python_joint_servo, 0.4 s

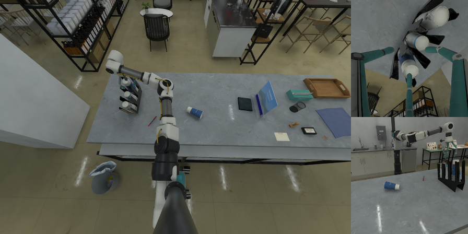R joints 51 90 -35 82 79 -97 -13, 410 -790 1246, 12 -16 -98, 99 5 11, 89, tips 0 -51 200, 44 25 200, -44 25 199. Torso joints 533. Base. Head -89 63. Camera -25 -78 2038, 1 -45 -89, -100 -2 0
arm.servo_j([0.884, 1.568, -0.602, 1.429, 1.374, -1.702, -0.221])
arm.gripper.move(0.089)
arm.move_thumb(0.000, -0.051, 0.200)
arm.move_index(0.044, 0.025, 0.200)
arm.move_middle(-0.044, 0.025, 0.199)
torso.move(0.533)
base.move(0.000, 0.000, 0.000)
head.move(-1.547, 1.100)

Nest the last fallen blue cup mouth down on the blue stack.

arm.servo_j([0.799, 1.777, -0.825, 1.509, 1.617, -1.716, -0.131])
arm.gripper.move(0.090)
arm.move_index(0.045, 0.025, 0.200)
torso.move(0.532)
